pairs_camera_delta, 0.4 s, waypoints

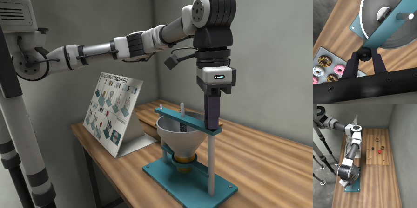R 123 36 437, 7 95 30, 4 -30 95, 28. Base. Camera 399, -8 -95 -31

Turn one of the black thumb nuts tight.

position x=+0 y=+0 z=+0 rotation rx=+1.1 ry=+12.8 rz=+4.1 grip=-28 | base forward=+0 left=+0 turn_left=+0.0
